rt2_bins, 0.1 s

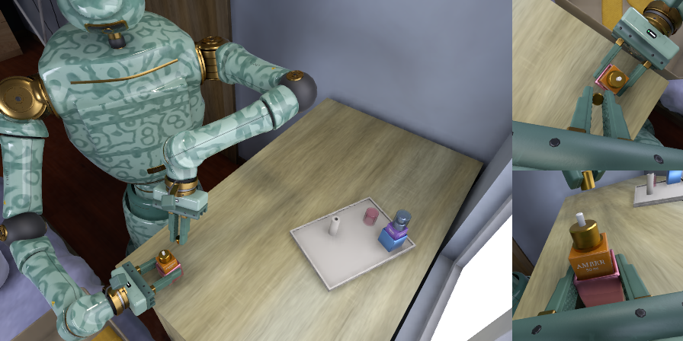R 496 -54 799, -31 93 -21, 95 31 0, 46. L 493 -13 896, 30 -29 -91, -71 -70 -1, 14. Base. Camera 951 -37 1542, -63 30 -71, 43 90 0

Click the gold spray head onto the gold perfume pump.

0 128 128 128 128 128 128 168 127 121 127 127 128 127 254 128 128 128
